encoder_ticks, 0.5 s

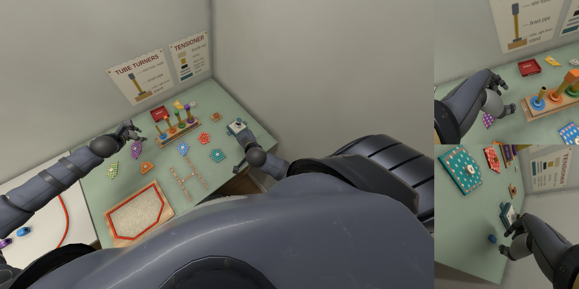R joints -21 34 -27 124 -28 -66 21, 363 -277 846, 17 -55 -82, 96 29 0, 11, tips 15 28 124, 15 65 126, 6 43 74, -10 40 66, -21 39 60. L joints 42 54 -72 106 19 -47 98, 545 202 903, 14 -40 -90, -94 -33 0, 24, tips 15 -20 124, 15 -74 125, 6 -43 74, -10 -40 66, -22 -39 59. Torso joints 809. Base. Camera 108 -21 1499, 41 -14 -90, -33 -94 0
1814,2436,1737,3456,1734,1298,2282,11,15,28,124,15,65,126,6,43,74,-10,40,66,-21,39,60,2525,2663,1225,3249,2269,1512,3168,24,15,-20,124,15,-74,125,6,-43,74,-10,-40,66,-22,-39,59,809,0,0,2048

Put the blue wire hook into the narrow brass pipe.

1811,2415,1728,3392,1699,1347,2312,11,15,28,124,15,65,126,6,43,74,-10,40,67,-22,39,60,2525,2663,1225,3248,2269,1512,3168,24,15,-20,124,15,-74,125,6,-44,74,-10,-41,65,-22,-39,59,809,0,0,2048
